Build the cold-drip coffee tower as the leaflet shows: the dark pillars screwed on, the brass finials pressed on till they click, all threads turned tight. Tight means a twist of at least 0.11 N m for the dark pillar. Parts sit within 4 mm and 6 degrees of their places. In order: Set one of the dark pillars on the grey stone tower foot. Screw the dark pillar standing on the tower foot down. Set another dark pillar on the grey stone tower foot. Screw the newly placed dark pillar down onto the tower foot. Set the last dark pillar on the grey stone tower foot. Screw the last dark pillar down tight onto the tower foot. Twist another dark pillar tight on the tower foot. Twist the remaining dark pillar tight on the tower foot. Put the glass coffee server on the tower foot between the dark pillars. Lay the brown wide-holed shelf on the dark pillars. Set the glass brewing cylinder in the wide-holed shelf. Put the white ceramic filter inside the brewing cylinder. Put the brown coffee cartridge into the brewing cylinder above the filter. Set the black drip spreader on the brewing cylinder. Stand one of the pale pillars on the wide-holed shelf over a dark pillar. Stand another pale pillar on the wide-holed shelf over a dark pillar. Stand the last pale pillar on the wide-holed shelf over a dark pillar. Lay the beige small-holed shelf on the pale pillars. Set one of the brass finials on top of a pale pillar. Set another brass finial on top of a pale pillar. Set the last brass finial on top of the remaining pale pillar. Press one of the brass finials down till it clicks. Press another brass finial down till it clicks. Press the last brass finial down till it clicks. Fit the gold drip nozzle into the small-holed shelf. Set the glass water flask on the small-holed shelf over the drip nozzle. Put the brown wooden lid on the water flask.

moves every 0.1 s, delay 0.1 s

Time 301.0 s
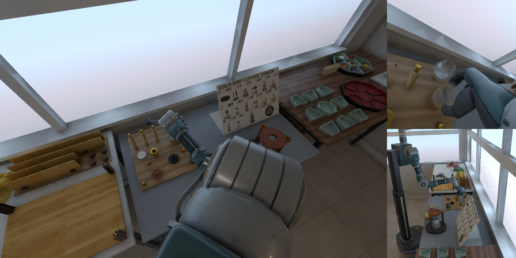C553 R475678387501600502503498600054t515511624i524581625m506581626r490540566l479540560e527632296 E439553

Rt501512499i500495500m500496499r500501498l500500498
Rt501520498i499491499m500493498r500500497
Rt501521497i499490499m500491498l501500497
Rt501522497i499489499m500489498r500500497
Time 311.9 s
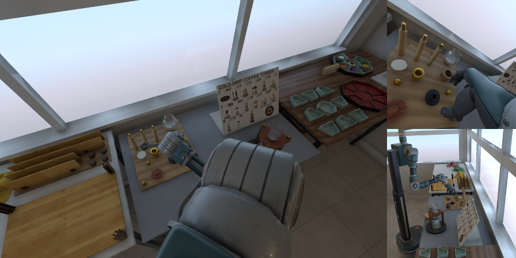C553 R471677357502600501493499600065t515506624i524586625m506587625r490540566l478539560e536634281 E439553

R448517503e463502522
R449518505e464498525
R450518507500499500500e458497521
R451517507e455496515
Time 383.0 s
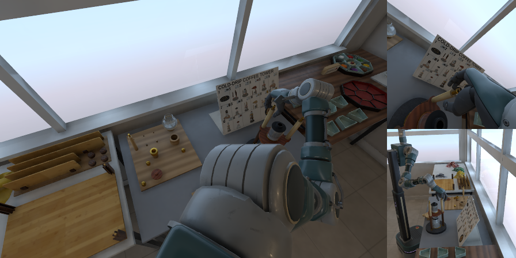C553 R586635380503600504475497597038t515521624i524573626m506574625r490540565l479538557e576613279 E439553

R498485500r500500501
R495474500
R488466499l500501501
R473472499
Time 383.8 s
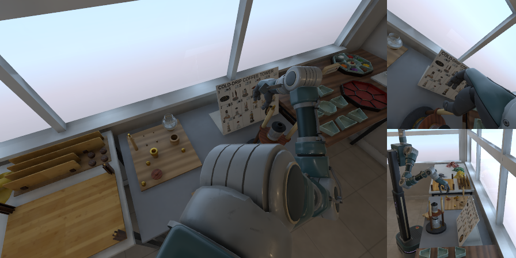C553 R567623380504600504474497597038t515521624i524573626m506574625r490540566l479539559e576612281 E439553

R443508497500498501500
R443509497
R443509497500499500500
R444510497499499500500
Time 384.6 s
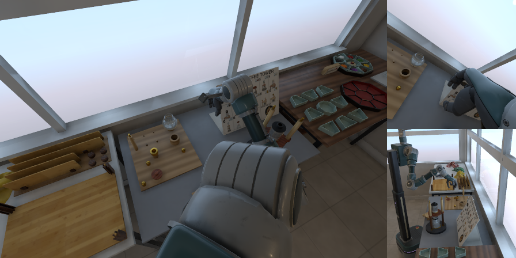C553 R520631378503600503471498596038t515521624i524573626m506574625r490540566l479539559e564621288 E439553

R445512496
R445512497500499501500
R445512497500498501500
R445512497
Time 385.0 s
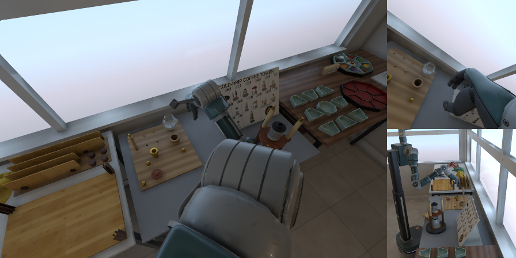C553 R494637377503600503468498595038t515521624i524573626m506574625r490540566l479539559e551625296 E439553

R445512496499498500500
R445512496
R445512496500498501500
R445513495
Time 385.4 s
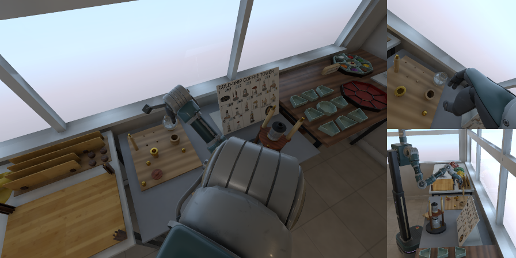C553 R474642376503600502467499594038t515521624i524573626m506574625r490540566l479539559e540627301 E439553

R446513495
R446513496500499501500
R447514496500498501500
R447515495
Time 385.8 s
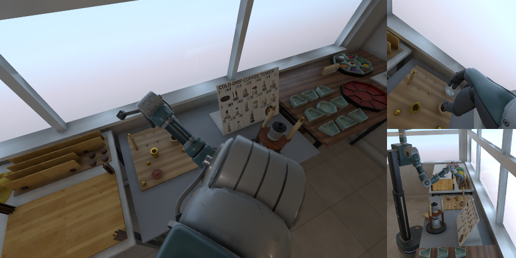C553 R451648375502600502465499594038t515521624i524573626m506574625r490540566l479539559e524629304 E439553

R447516496500499500500
R449518496500499500500
R454520496500499501500
R466520496
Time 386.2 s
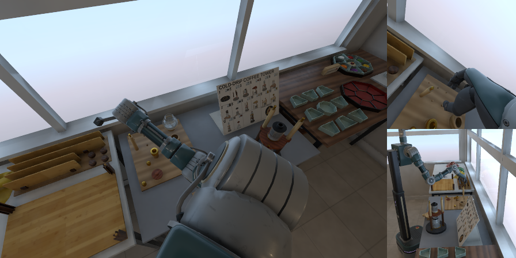C553 R430656374502600501463500593038t515521624i524573626m506574625r490540566l479539559e507628305 E439553

R481519497
R493514498
hold
R500500499
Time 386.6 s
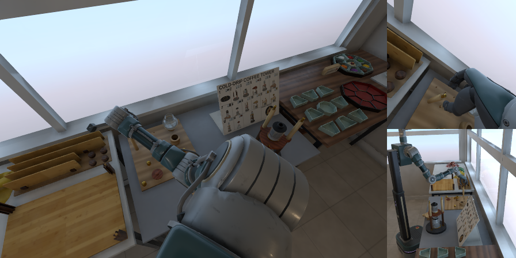C553 R422663374502600501463499593038t515521624i524573626m506574625r490540566l479539559e499627304 E439553

hold
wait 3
R502498499
R503498498
hold
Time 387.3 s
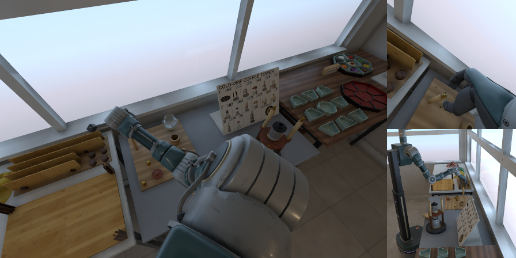C553 R422663374501600501463499593038t515521624i524573626m506574625r490540566l479539559e499627304 E439553

hold
R500500499
hold
hold
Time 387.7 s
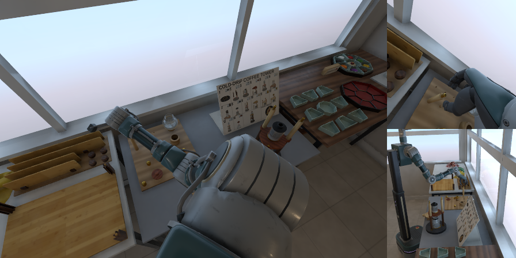C553 R422663374501600501463499593038t515521624i524573626m506574625r490540566l479539559e500627304 E439553

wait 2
R501505499t500505500i500495500m500495500
R501513499
R501522499t500505500i500494500m500495500
R501527499t500504500i500494500m500495500
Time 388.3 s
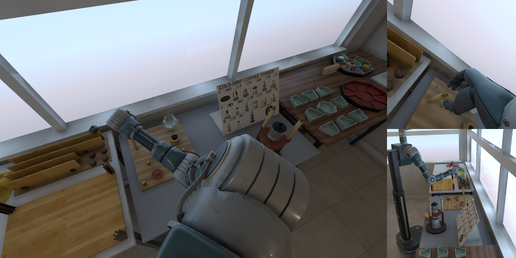C553 R422667374501600501463499593029t515525624i524569626m506569625r490540566l479539559e500627304 E439553

R501524498t500504500i500494500m500495500
R500518498t500504500i500494500m500495500
R500509498t500504500i500494500m500495500
Rt500504500i500494500m500495500
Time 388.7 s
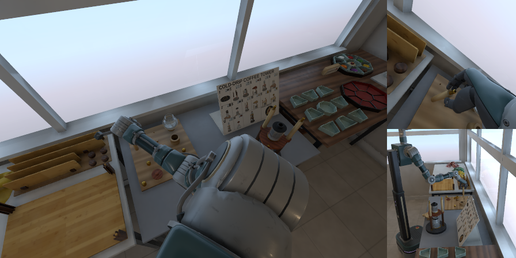C553 R422676374501600501463499593019t515529624i524562626m506564625r490540566l479539559e500628302 E439553

Rt500504500i500494500m500495500
Rt499500500i500499500m500494500
Rt500505499i499497499m500498499
Rt501512497i499495498m500496498r500500498l500500499
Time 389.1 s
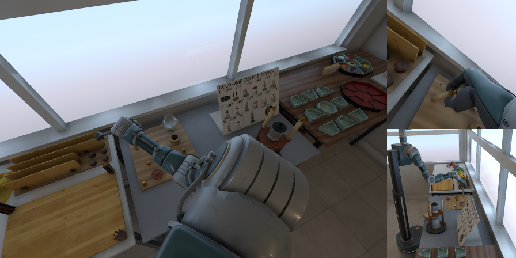C553 R422676374501600501463499593014t515529625i524558626m506559626r490540566l479539559e500628302 E439553

Rt501515495i499494497m500496497r500500497l501500497
Rt501514496i499494498
Rt501514496i498492498m500493497r500500497
Rr500500497l501501498
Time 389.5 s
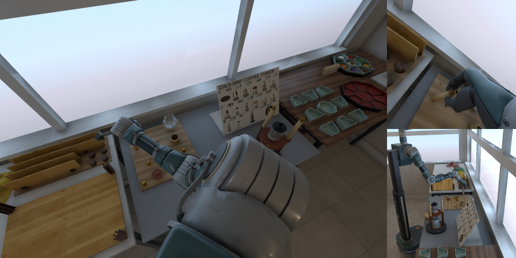C553 R423676374501600501463499593012t515532624i524558626m506560625r490540563l479539557e500628302 E439553

Rl501501498
Rm499493497r500500497l500500498
R501498499l500500498
R501491499t502515496r500501497l500500498
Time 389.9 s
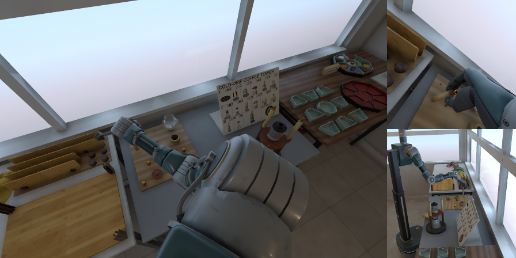C553 R422676374501600501463499593012t515531624i524557626m506559625r490540560l479540554e500628302 E439553

R503482498i499492497l500501498
R513473497m500493497r500501498
R526468496t502516495r500501498l500501499
R539470494t502517495i498492497m500492497l500501499
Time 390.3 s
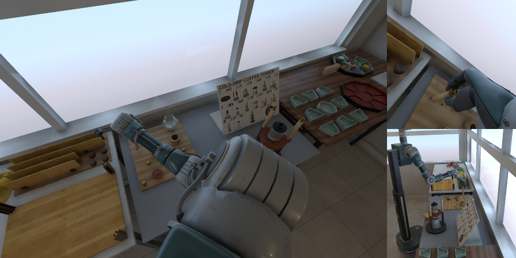C553 R426668373501600502463499593011t515532625i524557626m506559625r490541557l479540552e502628302 E439553

R547475493t503518494i498491497m499491496r500501499
R551480492t503519494r499501499l500501499
R552482493e546501497
R553483493i497491496m500491496r500501499
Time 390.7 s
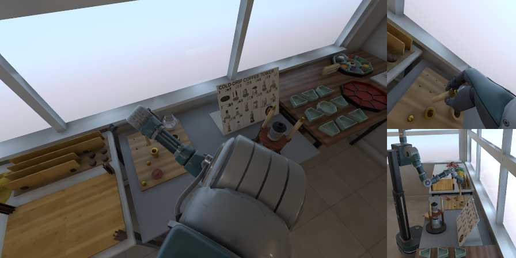C553 R445658371501600502463499593011t515532624i525557626m505559626r490542556l478542551e517631300 E439553

R553483493
R553483492
R553484492
R553484492
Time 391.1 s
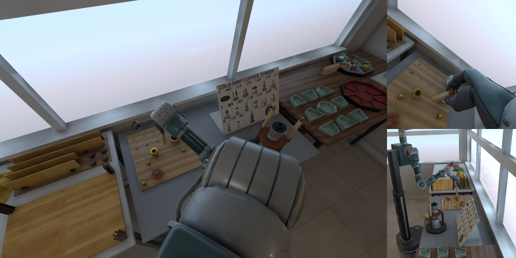C553 R467651368501600502463499593011t516533624i524557626m506560626r490543556l478542551e537630297 E439553

R553485492
R553485492
R553485492
R553485492
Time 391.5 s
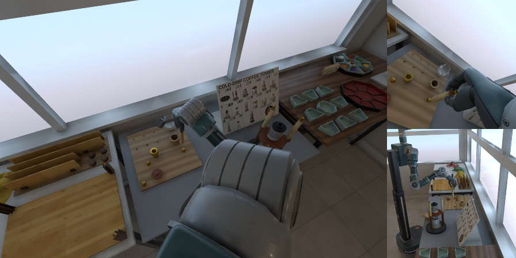C553 R489645365501600502463499593011t516533624i524557625m506559626r490543556l478542551e554626290 E439553

R553485492
R552485493
R552486493
R552486492
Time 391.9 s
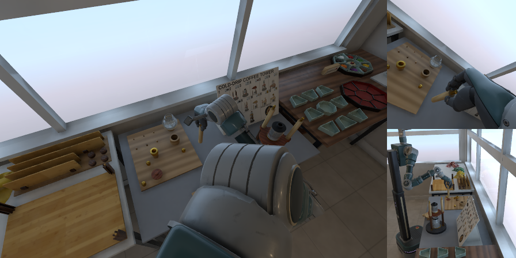C553 R511638362501600501462499593011t516533624i524557625m506559626r490543556l478542551e568620280 E439553

R552486492t501517494
R553487492
R553487493
R552487493
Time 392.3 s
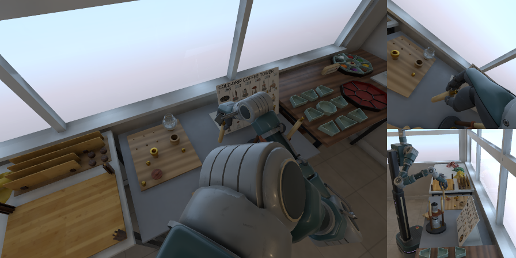C553 R534633359501600501462499593011t515533624i524557625m506560626r490543556l478542551e578611268 E439553

R552488493e504493479
R552489492e500497482
R551489492e503494485
R552490492500499499500e500498491
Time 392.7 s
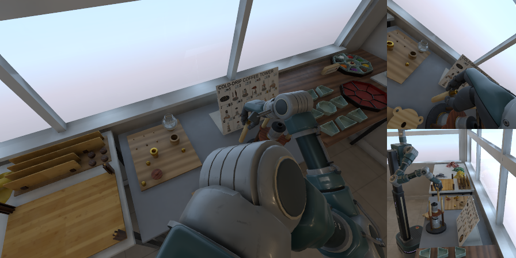C553 R556628356501600501462499593011t515533624i524557625m506560626r490543556l478542551e581607258 E439553

R552492492e498502495
R549496493e495506501
R544499494e498503502
R530506495e499502501
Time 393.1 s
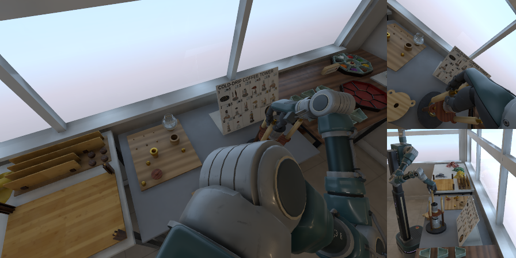C553 R578625353501600501462499592011t515533624i524557625m506560626r490543556l478542551e580607255 E439553

R515511497
R504509499
R500503499
hold
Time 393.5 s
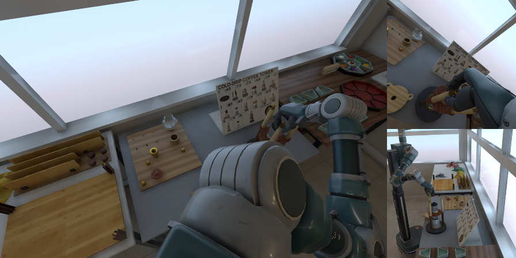C553 R585628352502600501462500592011t515533624i524557625m506560626r490543556l478542551e580608254 E439553

hold
R498499500
hold
R497499500
R496500501
hold
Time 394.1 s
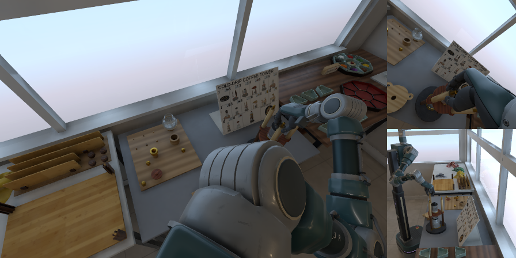C553 R585628352502600501462500592011t515533624i524557625m506560626r490543556l478542551e580608254 E439553

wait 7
R499499499
hold
hold
hold
R498500499
hold
hold
hold
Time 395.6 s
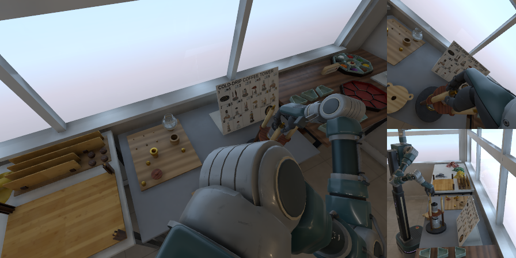C553 R584628352502600501462500592011t515533624i524557625m506560626r490543556l478542551e580608254 E439553

R498500500
R498501500
R497503500
R497503500t500517494i498491497m500490495
R497503500
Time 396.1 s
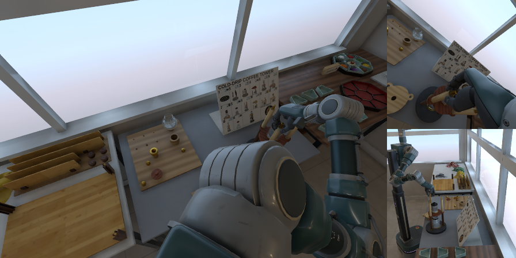C553 R584630352502600501462500592011t515533624i524557625m506560626r490543556l478542551e579608254 E439553

R498504500
R498505500
R498504500
R498504499
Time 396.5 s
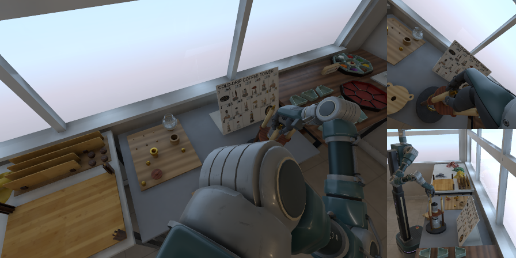C553 R584631352502600501462500592011t515532624i524557626m506559625r490543556l478542551e579609254 E439553

R499505499
R499505499
R499505500
R499505500
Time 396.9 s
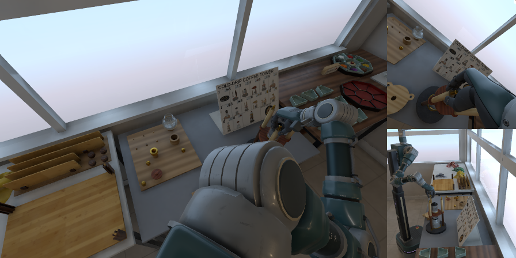C553 R584634352502600501462500592011t515532624i524557626m506559625r490543556l478542551e578610254 E439553

R498504499
R498503499
R499499500
hold
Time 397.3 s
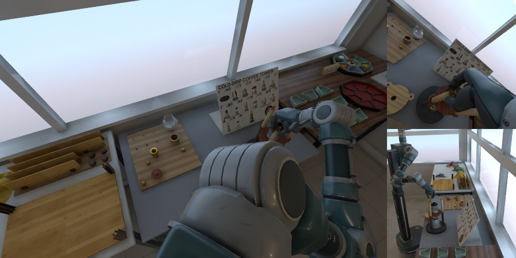C553 R584635352502600501462500592011t514532624i524556625m506559625r490543556l478542551e577610254 E439553

hold
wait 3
R498500499t501512496i499495498m500494497
Rt500503499i500499499m500498499
Rt500499500i500501500m500501500
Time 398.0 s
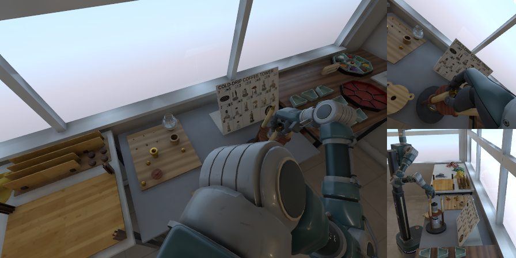C553 R584635352502600501462500592011t514532624i524556625m506559625r490543556l478542551e577610254 E439553

Rt500499500i500501500m500501500
Rt500498500i499502500m500502500
Rt500498500i500503500m500502500
Rt500494500i500510500m500507500r500499502l500499501
